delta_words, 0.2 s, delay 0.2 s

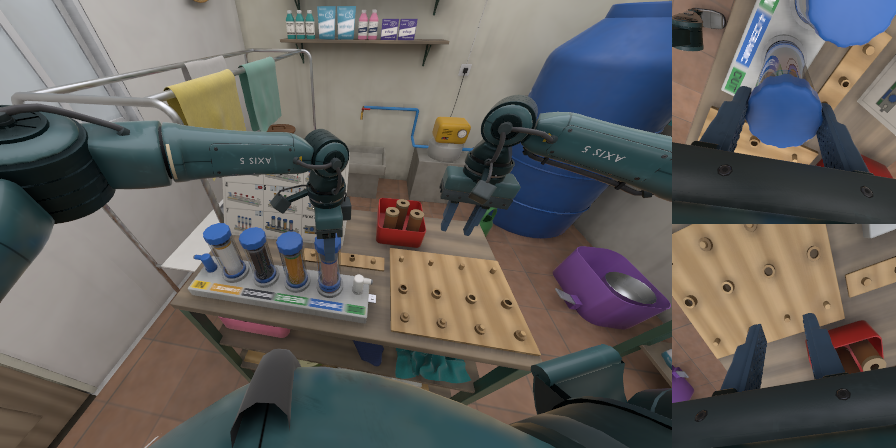R 251 316 344, -1 100 -1, -96 -1 28, 34. L -17 363 337, 0 100 0, -11 0 99, 57. Base. Head -13 42. Camera 561, 0 67 74, 100 0 0

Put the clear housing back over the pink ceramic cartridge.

R right 0 L right 1 down 7 near 1 close 10
